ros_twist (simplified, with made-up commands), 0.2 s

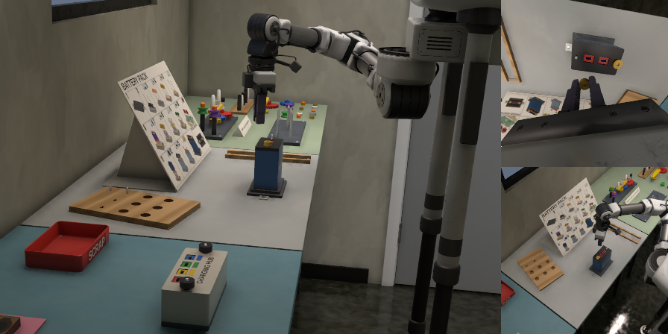R 583 -59 180, 1 1 -100, -35 94 0, 18. Base. Camera 381 1662 548, 12 -95 -28, -99 -14 4

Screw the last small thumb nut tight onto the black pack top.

twist: {linear: {x: -0.091, y: -0.062, z: -0.006}, angular: {x: 0.00, y: -0.01, z: 0.68}}
gripper: {position: 0.009}
cmd_vel: {linear: {x: 0.000, y: 0.000}, angular: {z: 0.00}}
